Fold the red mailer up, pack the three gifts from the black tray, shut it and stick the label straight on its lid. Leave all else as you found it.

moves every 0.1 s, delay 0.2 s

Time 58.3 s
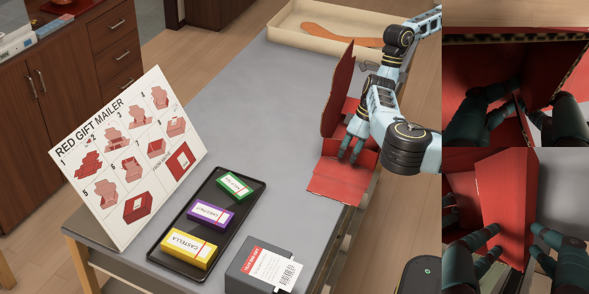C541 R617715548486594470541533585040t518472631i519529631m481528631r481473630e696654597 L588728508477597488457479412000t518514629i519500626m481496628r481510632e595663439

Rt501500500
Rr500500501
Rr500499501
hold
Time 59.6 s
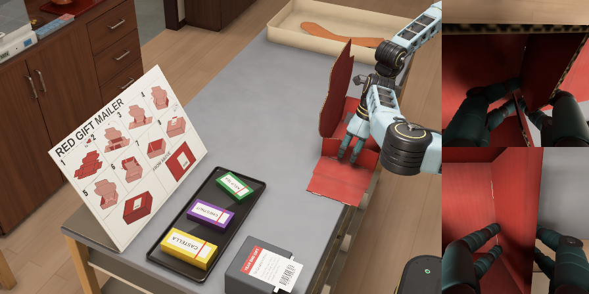C541 R617724549502600503544497590024t518479630i519519630m481519630r481479630e678648587 L588727508477597489457479412000t518515629i519501626m481496628r481510632e595663438

R500501499496500502500t500517492i500465476m500465476r500532479
R500499500492500505500t500518492i500465475m500465475r500532478
R501499501487500507500
R502499502485500508500
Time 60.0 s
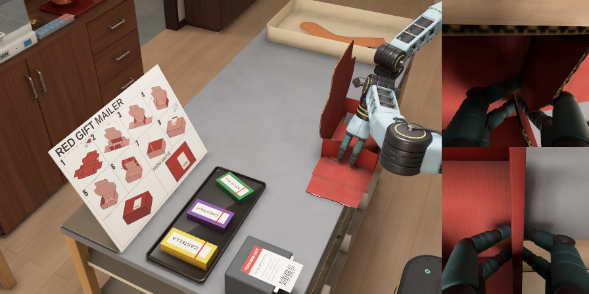C541 R617725550502600504544496590003t518490625i519509626m481509626r481491626e678649587 L588728507477597488457479412000t519515629i519501626m481496628r481510632e595663438

R502500502483499509500r500533476
R502500502483499509500
R501500502483500509500t501520489i500467476m500467476r500535475e526512514
R501500501486500507500
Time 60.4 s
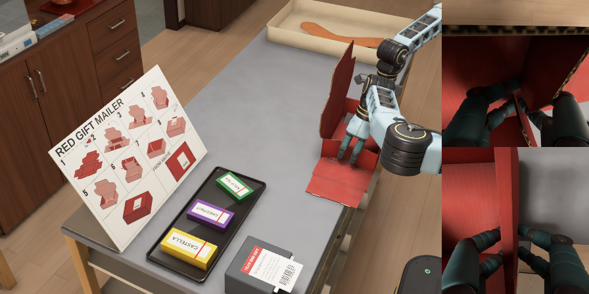C541 R618725550494599487544515589003t518489627i519508627m481508627r481489628e688653594 L588728507477597488457479412000t519515629i519501626m481496628r481510632e595663438

R501500500496500502500t500522488i500469477r500536473
R500500498507500497500t500522487m500469477r500537472
R499500497514500493500
R499500497517500492500
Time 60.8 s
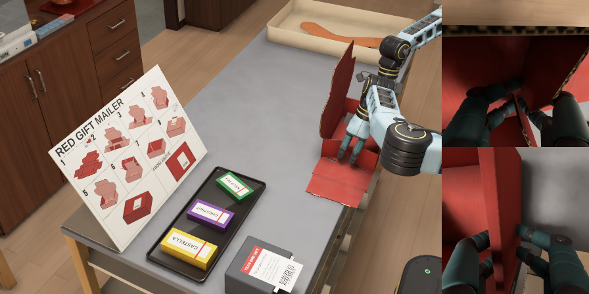C541 R618725550488596475542527586003t519488628i519507626m481507626r481488629e692655596 L588728507477597488457479412000t519515629i519501626m481496628r481510632e595663438

R499500498513500494500
hold
hold
hold
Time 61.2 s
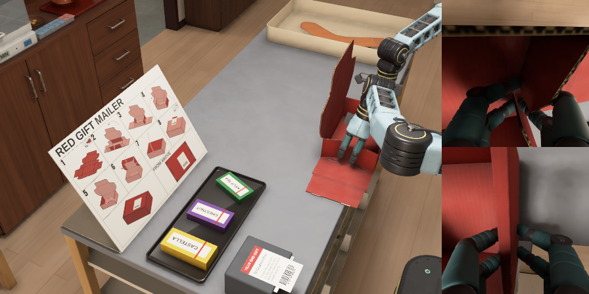C541 R618725550496599491544510589002t519489627i519507627m481507627r481489628e685651592 L588728507477597488457479412000t519515629i519501626m481496628r481510632e595663438

R500500499501500500500 Lt500490496m500514493
hold
hold
Lt500493497i500507495m500510495r500480490
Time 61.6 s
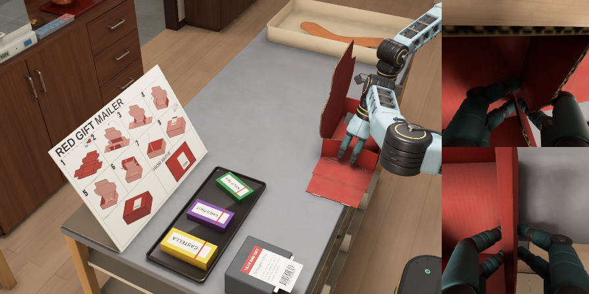C541 R618724550497600494544507590002t519489627i519508627m481508627r481489628e684650591 L588728507477597488457479412000t519515629i519501626m481496628r481510632e595663438

Lt500497499i500502498m500504498r500493497
Lt500501500i500499500m500499500r500501500
Lt500503500i500497501m500497500r500503500
Lt500505500i500495500m500495500r500504499
Lt500516501i500475504m500478502r500519498
